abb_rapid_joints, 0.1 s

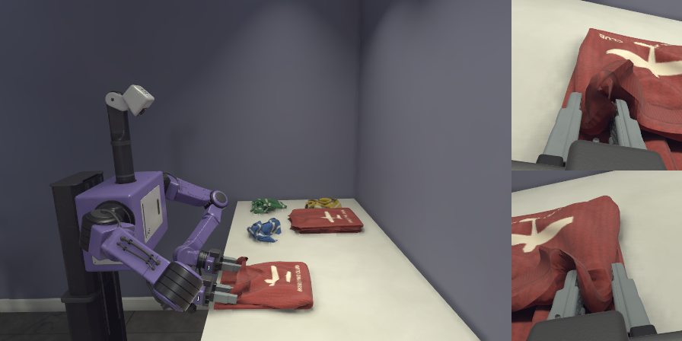R joints 75 34 47 133 -154 -137 172, 407 -115 833, 98 -1 -20, -1 -100 0, 30. L joints 64 34 59 129 -162 -132 159, 410 82 833, 98 -1 -21, -1 -100 0, 30. Torso joints 704. Base. Camera 513 -1098 1456, -2 98 -21, 100 1 -3
T_ROB_R: MoveAbsJ [75.3,33.9,47.2,132.7,-153.9,-136.7,172.5], vmax, fine, tool0;
T_ROB_R: g_MoveTo 30.1;
T_ROB_L: MoveAbsJ [64.0,33.7,58.9,129.4,-162.2,-131.7,159.0], vmax, fine, tool0;
T_ROB_L: g_MoveTo 30.4;
Set_torso [703.5];
Set_base [0.0,0.0,0.0];

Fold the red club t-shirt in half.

T_ROB_R: MoveAbsJ [75.4,34.2,46.9,133.1,-154.1,-136.6,172.5], vmax, fine, tool0;
T_ROB_L: MoveAbsJ [63.9,34.3,58.7,130.1,-162.5,-132.0,159.1], vmax, fine, tool0;
Set_base [-0.1,0.0,0.0];
